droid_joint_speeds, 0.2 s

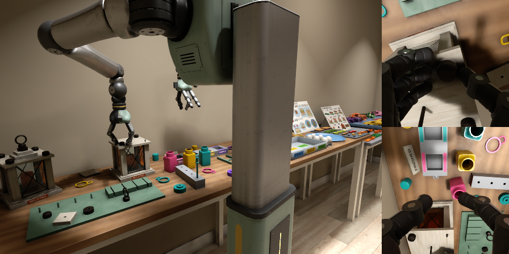R joints 114 39 -119 116 -70 11 -12, 477 -198 322, -1 0 -100, -100 7 1, 29, tips 0 -24 145, 23 102 129, 0 23 146, -23 101 131. L joints 86 30 -106 96 -72 -5 37, 515 146 188, 0 0 -100, 48 88 0, 30, tips 0 25 145, 23 -22 146, 0 -23 146, -23 -22 146. Torso joints 923. Base. Camera -416 543 426, 74 -65 -18, -66 -75 -2

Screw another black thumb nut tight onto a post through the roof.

[0.02, 0.00, 0.01, 0.01, -0.01, 0.02, 0.01, 0.76, 0.000, 0.000, 0.000, 0.000, 0.000, 0.000, 0.000, 0.000, 0.000, 0.000, 0.000, 0.000, 0.05, 0.00, -0.04, 0.02, 0.02, 0.04, 2.11, 0.76, 0.000, 0.000, 0.000, 0.000, 0.000, 0.000, 0.000, 0.000, 0.000, 0.000, 0.000, 0.000, -0.010, 0.000, 0.000, 0.00]
